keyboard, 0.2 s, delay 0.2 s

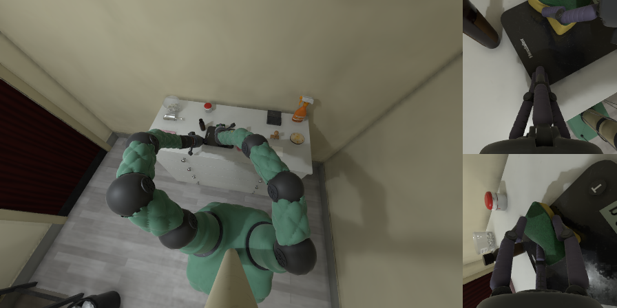R -74 900 687, -7 64 76, 89 38 -24, 49. L -181 913 595, 43 74 52, 90 -34 -27, 2. Camera 946, 0 88 47, 100 0 0

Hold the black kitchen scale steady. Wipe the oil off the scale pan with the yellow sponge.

R> d2 r1 s21 x1 L> x2
